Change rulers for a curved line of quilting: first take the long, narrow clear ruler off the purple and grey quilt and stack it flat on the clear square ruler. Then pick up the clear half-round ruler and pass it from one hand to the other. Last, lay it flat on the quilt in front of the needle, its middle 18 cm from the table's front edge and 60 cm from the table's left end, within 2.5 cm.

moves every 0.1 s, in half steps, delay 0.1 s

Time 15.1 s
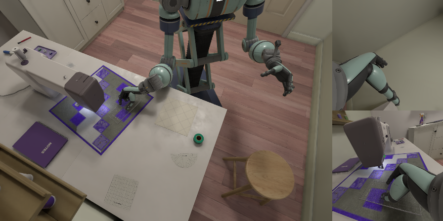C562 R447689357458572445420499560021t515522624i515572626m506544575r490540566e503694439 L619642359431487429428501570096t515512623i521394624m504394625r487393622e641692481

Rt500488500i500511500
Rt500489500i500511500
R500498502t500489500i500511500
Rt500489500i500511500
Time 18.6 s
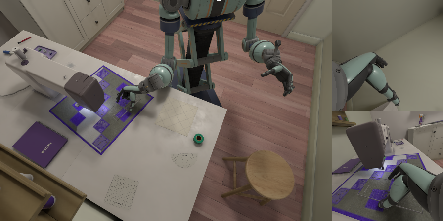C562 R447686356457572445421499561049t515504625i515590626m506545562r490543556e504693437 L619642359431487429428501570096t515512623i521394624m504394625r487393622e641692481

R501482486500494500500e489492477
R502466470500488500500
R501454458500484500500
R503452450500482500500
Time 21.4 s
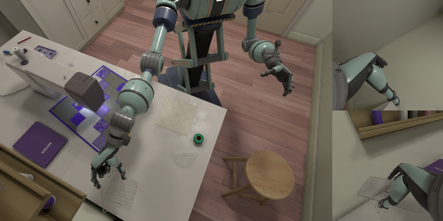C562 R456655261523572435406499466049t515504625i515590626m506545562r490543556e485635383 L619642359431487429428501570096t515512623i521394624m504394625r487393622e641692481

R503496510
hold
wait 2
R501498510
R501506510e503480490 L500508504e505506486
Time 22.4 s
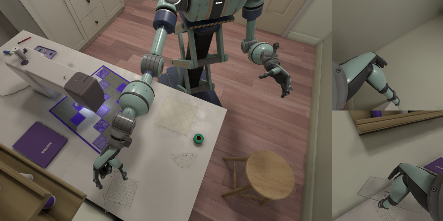C562 R456659261523572435406499466049t515504625i515590626m506545562r490543556e485639383 L619646359431487429428501570096t515512623i521394624m504394625r487393622e641696481

R501542512500500500500e504516492 L500544502e505538488
R501534512e505512490 L500536502e505536486
R501534510e507512490 L500534504e505536486
R501534510e505512490 L500536504e503538486
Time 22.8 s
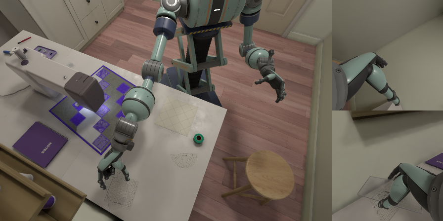C562 R456669261523572435406499466049t515504625i515590626m506545562r490543556e485648383 L619656359431487429428501570096t515512623i521394624m504394625r487393622e641705482

R501538510e504514492 L500540502e503538486
R499536510e504514492 L498538502e505538486
R501536510e504516492 L498538504e505538486
R501534510e504516492 L500536504e505538486
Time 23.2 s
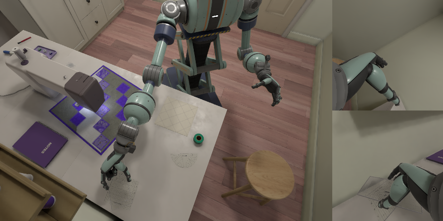C562 R456678261523572435406499466049t515504625i515590626m506545562r490543556e485656383 L619665359431487429428501570096t515512623i521394624m504394625r487393622e641714482

R499528510e505514490 L500530502e505538482
R501516510e505504490 L500516502e505528480
hold
hold
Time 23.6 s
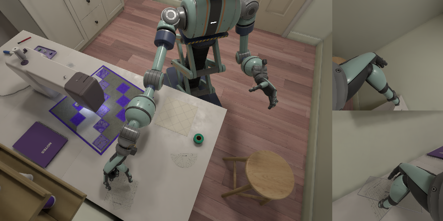C562 R456684261524572435406499466049t515504625i515590626m506545562r490543556e485664383 L619672359431487429428501570096t515512623i521394624m504394625r487393622e641722481

hold
hold
R499500510
R500502508498500498500
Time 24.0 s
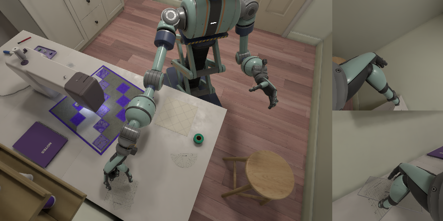C562 R456684261523572435406499466049t515504625i515590626m506545562r490543556e485664383 L619671359431487429428501570096t515512623i521394624m504394625r487393622e641722481

R498508506494502498500
R498516504492502498500
R498520502492502498500
R498518502492502498500
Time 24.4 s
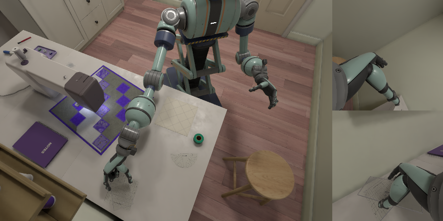C562 R456686260524570432406500466049t515504625i515590626m506545562r490543556e485665383 L619671359431487429428501570096t515512623i521394624m504394625r487393622e641722481

R498514506494502498500
R499514510
R501514510
R501510512
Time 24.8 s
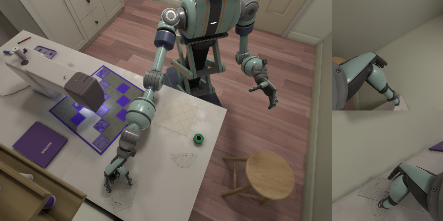C562 R455690259524567430406500467049t515504625i515590626m506545562r490543556e485665383 L619671359431487429428501570096t515512623i521394624m504394625r487393622e641722481

hold
hold
hold
R501502512
R501502512498500500500t500506500i500494500
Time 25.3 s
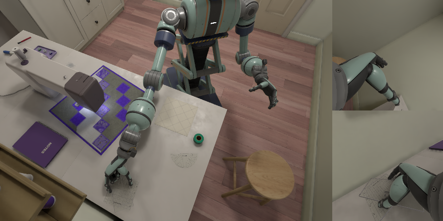C562 R455691259524567430406500467049t515503625i515590626m506545562r490543555e485665383 L619671359431487429428501570096t515512623i521394624m504394625r487393622e641722481

Rt500502500i500498500
Rt500499500i500501500
hold
Ri500501500
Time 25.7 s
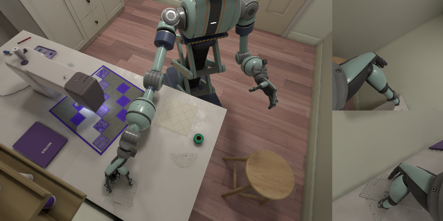C562 R455691259524566429406500467051t516503625i515591625m506545562r490543555e485666384 L619671359431487429428501570096t515512623i521394624m504394625r487393622e641722481

Rt499499500i500501500
Rt499496500i500503500
Rt499493500i500505500m500499503r500498502
Rt499492500m500498507r500498507
Rt499494499i500503500m500498508
Rt499498499m500499507r500502509
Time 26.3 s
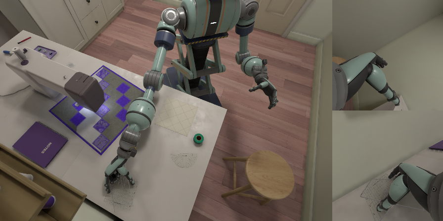C562 R455691259524566429406499467061t515494625i515597625m506543567r490540559e485666384 L620671359431487429428501570096t515512623i521394624m504394625r487393622e641722481

R501494510t500501500m500500505r500500509
R501484510r500499508
R503476514m500501502r500499506
R503472516t500501500r500500499
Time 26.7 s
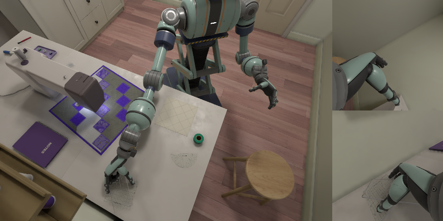C562 R455690259524567429406500467061t515494625i515598625m506543573r490540569e485665383 L619671359431487429428501570096t515512623i521394624m504394625r487393622e641722481

R503480514r500500497
Rr500500496
hold
R501498510
hold
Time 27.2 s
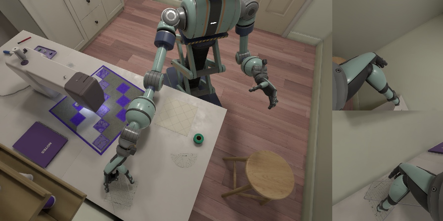C562 R456687260524566429406500467061t515495624i515598626m506544574r490540567e485667384 L619671359431487429428501570096t515512623i521394624m504394625r487393622e641722481

hold
L498498502
R501490510e504468492 L498490502e503488488
R499476510e504454492 L498478502e503476488
R499458510e504440492 L500462504e505460488
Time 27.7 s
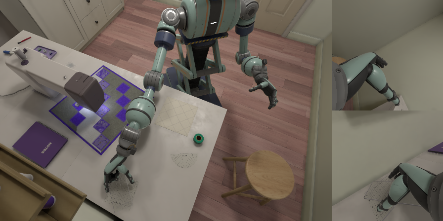C562 R456686260524566429406500467061t515495624i515598626m506544574r490540566e485667384 L619671359431487429428501570096t515512623i521394624m504394625r487393622e641721481

R501448510e504432492 L500450504e505454486
R501444510e505430490 L500444502e505450484
R499448510e504430492 L500448502e503452484
R501454510e504432492 L498454502e503454488
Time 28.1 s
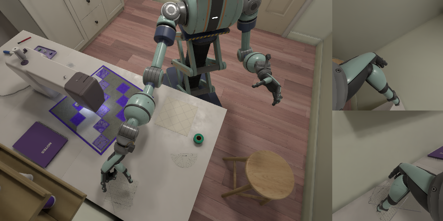C562 R456676260524566429406500467061t515495624i515598626m506544574r490540566e485658384 L619661359431487429428501570096t515512623i521394624m504394625r487393622e641713480

R501454510e504432492 L498456502e503454488
R501456510e504434492 L498458502e503454490
R501456510e504432492 L500456504e505454488
R501458510e504434492 L500458504e505454488
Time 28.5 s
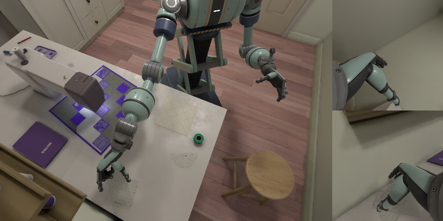C562 R456667260524566429406500467061t515495624i515598626m506544574r490540566e485649384 L619652359431487429428501570096t515512623i521394624m504394625r487393622e641704480

R499456510e505432490 L500456502e505454488
R499460510e504434492 L500462502e503454490
R501470510e504438492 L498472502e502458494
hold
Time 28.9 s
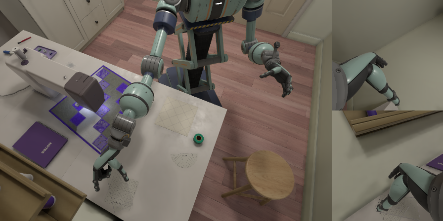C562 R456658260524566429406500467061t515495624i515598626m506544574r490540566e485640384 L619643359431487429428501570096t515512623i521394624m504394625r487393622e641695480

hold
L500500502
hold
hold
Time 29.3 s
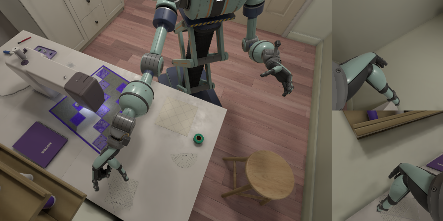C562 R456657260524566429406500467061t515495624i515598626m506544574r490540566e485638384 L619642359431487429428501570096t515512623i521394624m504394625r487393622e641692481

hold
Rt500496499i501505498m500501505r500500501
Rt499486496i503516493m498512524r499502515
Rt499477490i504521489m497546540r498525542
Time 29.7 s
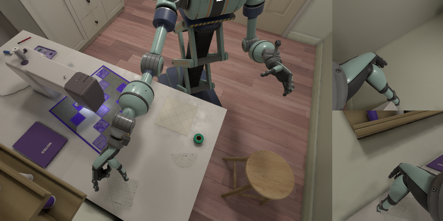C562 R456657260524566429406500467062t515495624i515599625m506544575r490540566e485638384 L619642359431487429428501570096t515512623i521394624m504394625r487393622e641692481

Rt502473484i505526484m498577530r497562546
Rt500481485i504518487m500575509r498587521
Rt499491491m501546493
Rt499497496
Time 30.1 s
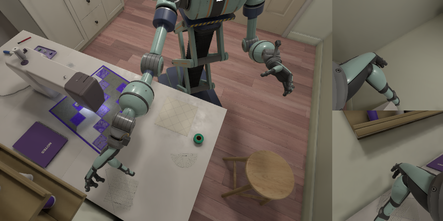C562 R456657260524566429406500467096t516466610i520626610m504613615r487595617e485638384 L619642359431487429428501570096t515512623i521394624m504394625r487393622e641692481

Rr501510494
R503498510
R513500517504496502500
R526506526510490507500
